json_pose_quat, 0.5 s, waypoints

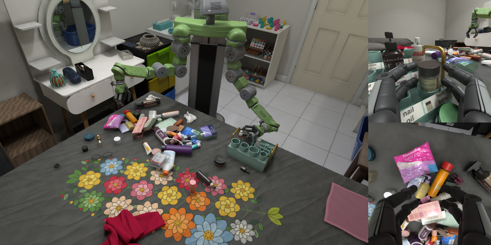R 390 -564 195, 0 0 -100, -94 33 0, 47, tips 19 -32 146, 18 31 146, -18 32 147, -18 -32 146. L 471 320 80, 52 -86 2, -86 -52 -4, 50, tips 18 33 147, 18 -33 146, -18 -34 146, -18 33 146. Base. Camera 1783 34 1163, -78 -8 -62, -13 99 3
{"right": {"position": [0.390, -0.564, 0.195], "rotation": [0.001, -0.579, 0.815, 0.000], "gripper": 0.047, "thumb": [0.019, -0.032, 0.146], "index": [0.018, 0.031, 0.146], "middle": [-0.018, 0.032, 0.147], "ring": [-0.018, -0.032, 0.146]}, "left": {"position": [0.471, 0.320, 0.080], "rotation": [0.340, 0.603, -0.355, 0.628], "gripper": 0.050, "thumb": [0.018, 0.033, 0.147], "index": [0.018, -0.033, 0.146], "middle": [-0.018, -0.034, 0.146], "ring": [-0.018, 0.033, 0.146]}, "base": [0.000, 0.000, 0.000]}

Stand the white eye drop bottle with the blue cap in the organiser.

{"left": {"position": [0.442, 0.369, 0.115], "rotation": [0.341, 0.603, -0.354, 0.628], "gripper": 0.051, "thumb": [0.018, 0.034, 0.147], "index": [0.018, -0.034, 0.147], "middle": [-0.018, -0.035, 0.147], "ring": [-0.018, 0.034, 0.146]}}
